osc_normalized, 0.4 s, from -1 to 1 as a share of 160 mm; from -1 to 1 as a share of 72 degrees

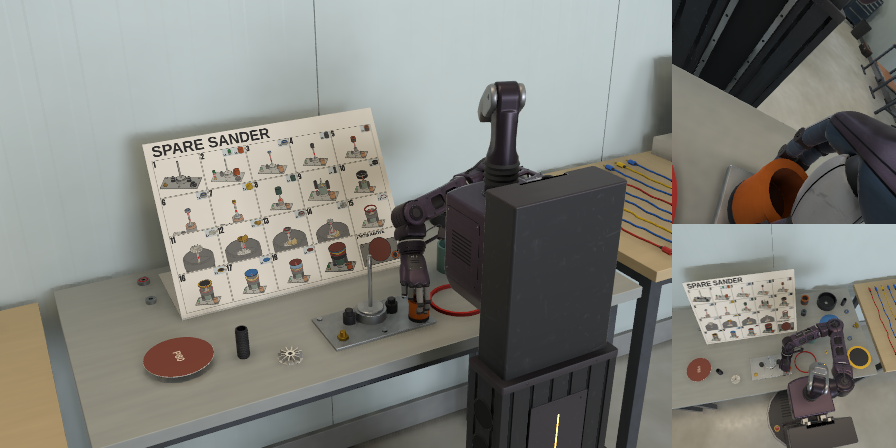R 247 55 44, 1 0 -100, -94 35 -1, 39, tips 12 10 104, 20 61 105, 5 62 105, -8 36 47, -18 35 43. Base. Camera -1074 844 952, 83 -37 -42, -42 -91 -4

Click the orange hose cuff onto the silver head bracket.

[-0.004, 0.003, -0.068, 0.002, 0.001, 0.000, 0.40, 0.012, 0.041, -0.026, -0.004, -0.025, -0.009, 0.001, -0.016, -0.005, 0.000, 0.000, 0.000, 0.000, 0.000, 0.000, 0.000, 0.000, 0.000]
